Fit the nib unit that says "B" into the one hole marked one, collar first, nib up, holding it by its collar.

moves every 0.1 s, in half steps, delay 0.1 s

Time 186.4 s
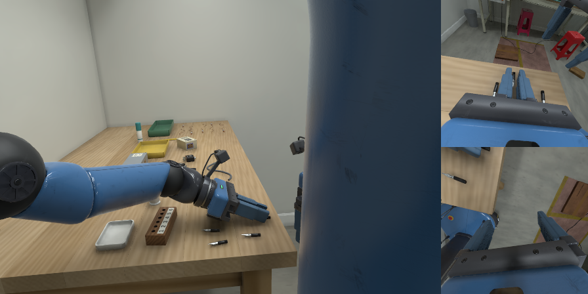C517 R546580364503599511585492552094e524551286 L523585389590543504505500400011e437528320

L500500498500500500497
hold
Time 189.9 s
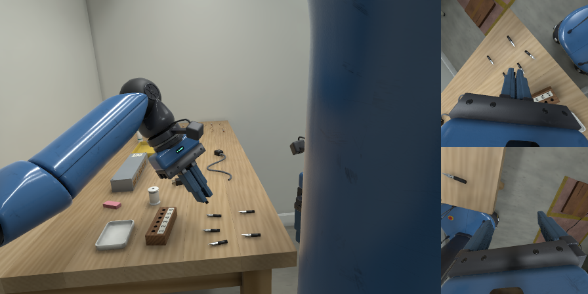C517 R546580364503599511585492552094e524551286 L489568379544590502430535438006e431539309

L464500487519520522500
L464500487519520522500
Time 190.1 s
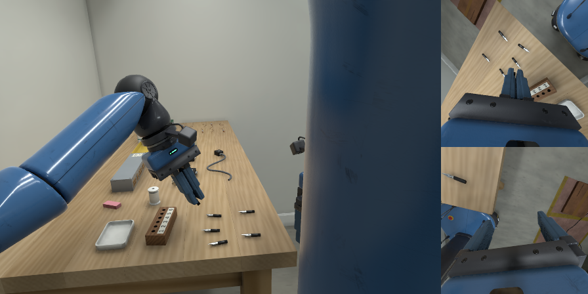C517 R546580364503599511585492552094e524551286 L485568377537593506423535447006e430541306

L464504487521522521500
L464504489521522521500
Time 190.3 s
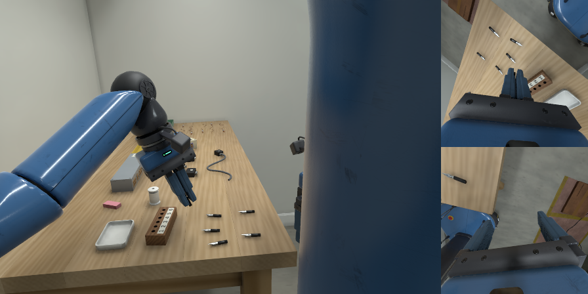C517 R546580364503599511585492552094e524551286 L481568376530595510416532456006e430542304

L464504489521522521500
L466506488521522521500
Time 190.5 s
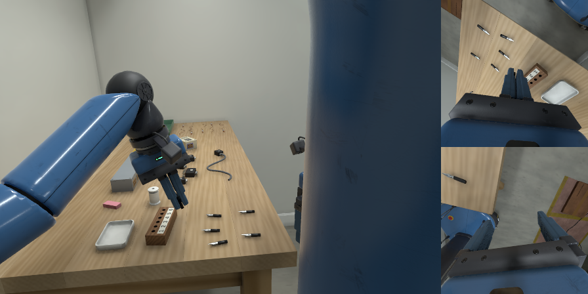C517 R546580364503599511585492552094e524551286 L477568375524596516410528466006e429544300

L468506488521522521500
L470508488519520522500
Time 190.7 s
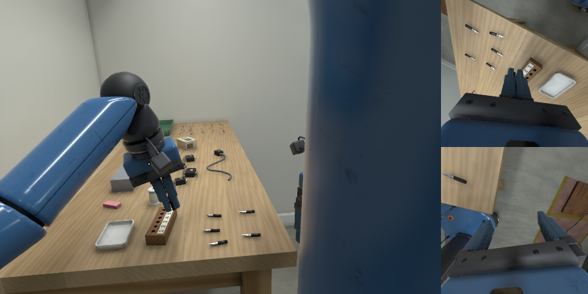C517 R546580364503599511585492552094e524551286 L474569374519596521407525473006e428546297

L470510488519520522500
L472514490521522521500
